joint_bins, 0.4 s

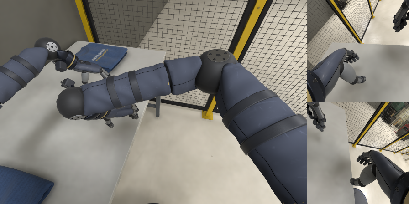R joints 94 -13 -99 90 70 -109 147, 439 120 931, 6 6 -100, 71 -71 0, 62, tips 15 8 124, 21 85 125, 4 85 125, -13 86 121, -28 88 109. L joints 70 48 -62 76 100 -71 -36, 606 240 933, -9 -6 -99, -50 86 -1, 62, tips 15 -8 125, 21 -86 125, 4 -85 125, -12 -86 122, -28 -88 110. Torso joints 656. Base. Head 0 48. Camera 130 0 1365, 67 0 -74, 0 -100 0

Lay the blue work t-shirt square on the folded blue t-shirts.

128 128 128 128 128 128 128 164 128 128 128 128 128 128 128 128 128 128 128 128 128 128 128 128 128 128 128 128 128 128 166 128 128 128 128 128 128 128 128 128 128 128 128 128 128 128 128 128 128 173 128 128
